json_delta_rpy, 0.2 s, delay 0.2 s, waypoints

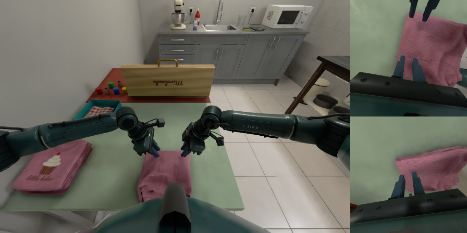R 424 -38 860, 0 37 -93, -100 0 0, 20. L 423 76 858, 1 -37 -93, -100 0 0, 20. Base. Head 0 43. Camera 112 0 1349, 73 0 -68, 0 -100 0

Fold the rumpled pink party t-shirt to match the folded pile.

{"right": {"position": {"x": 0.3, "y": 11.5, "z": -3.1}}, "left": {"position": {"x": 1.1, "y": 12.9, "z": -3.1}, "rotation": {"roll": 0.0, "pitch": 0.0, "yaw": -0.1}}, "base": {"forward": -0.6, "left": -0.1, "turn_left": 0.0}}
